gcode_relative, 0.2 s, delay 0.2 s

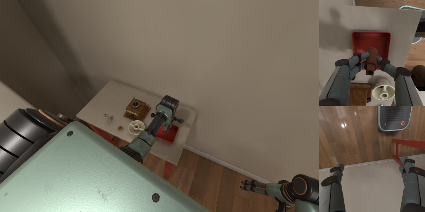R 365 -313 168, 0 0 -100, 0 100 0, 126, tips 0 -75 146, 12 74 147, -12 74 147. L 470 197 100, 0 0 -100, -99 -11 0, 13, tips 0 16 145, 12 -14 147, -12 -15 146. Base. Head 32 54. Camera 116 38 848, 50 31 -81, 52 -85 0

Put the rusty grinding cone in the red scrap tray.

T2 G91 G1 X0.4 Y0.2 Z-5.3 A0.0 B0.0 C0.0 S0.0
